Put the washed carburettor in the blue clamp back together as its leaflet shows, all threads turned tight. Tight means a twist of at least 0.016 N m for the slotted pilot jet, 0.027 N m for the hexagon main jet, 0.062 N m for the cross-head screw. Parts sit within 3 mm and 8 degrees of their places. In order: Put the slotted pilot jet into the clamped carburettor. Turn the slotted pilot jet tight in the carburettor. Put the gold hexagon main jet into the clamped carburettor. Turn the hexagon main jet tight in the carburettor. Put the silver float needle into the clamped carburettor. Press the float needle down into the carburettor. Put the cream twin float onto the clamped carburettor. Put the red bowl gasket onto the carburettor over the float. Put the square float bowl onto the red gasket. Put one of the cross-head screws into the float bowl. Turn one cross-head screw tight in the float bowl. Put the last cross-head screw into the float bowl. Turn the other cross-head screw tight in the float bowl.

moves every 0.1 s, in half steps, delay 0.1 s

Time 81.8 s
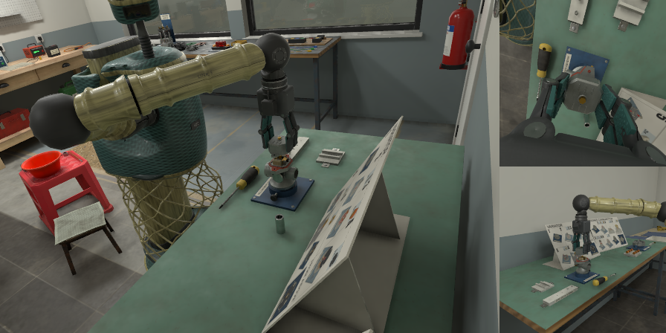C530 R507604450500600500586500449056e392556412

R497540496
R500532500
R500520502
hold
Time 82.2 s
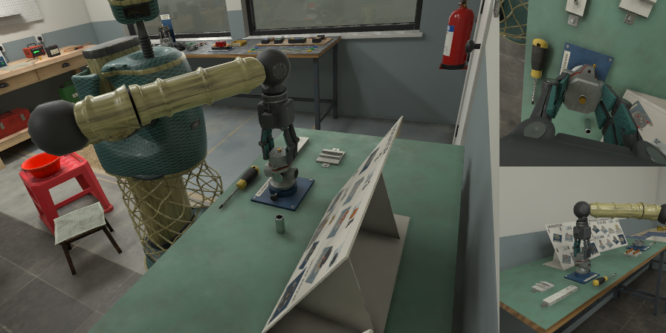C530 R506611449500600500586500449056e391558411

hold
hold
hold
R502500500500500500514
hold
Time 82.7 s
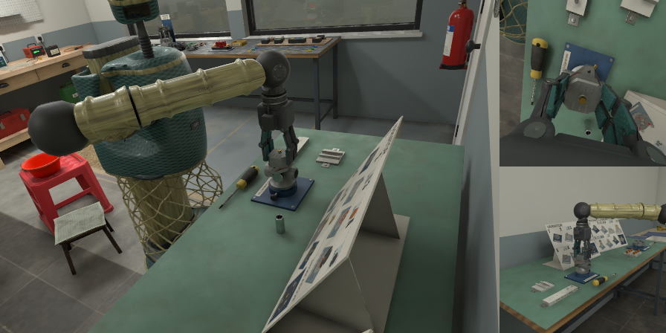C530 R506611449500600500586500449056e391558411

hold
hold
hold
R500498502
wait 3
